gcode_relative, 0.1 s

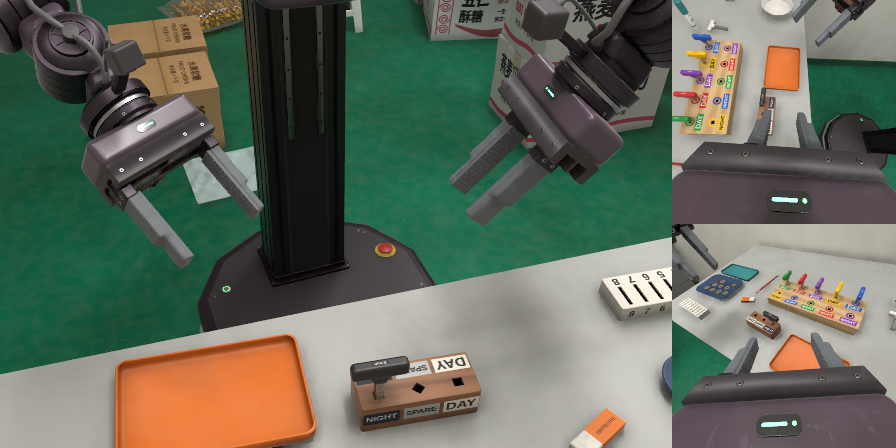R 574 -281 185, 73 43 -52, 50 -87 -2, 76. L 648 -61 221, -9 -66 -74, -99 14 0, 36. Camera 1106 -354 633, -72 26 -64, 34 94 0

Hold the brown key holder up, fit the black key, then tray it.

T1 G91 G1 X2.0 Y1.6 Z-1.4 A-0.2 B0.1 C0.6 S76.0
